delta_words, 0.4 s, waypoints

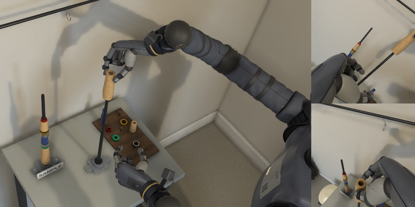R 26 827 796, -35 85 -40, -78 -2 63, 10, tips 15 30 124, 15 64 125, 6 45 63, -10 42 56, -22 42 51. L 107 998 664, 1 25 97, 100 0 -1, 27, tips 15 -18 125, 15 -76 125, 6 -43 74, -10 -40 66, -21 -39 60. Camera 1303, 14 75 64, 98 -18 0

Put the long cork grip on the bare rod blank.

R left 1 down 156 close 10t501518494i503482494m500500500r500500500l500500500 L right 0 open 1t500500500i500499500m500500500r500500500l501500500
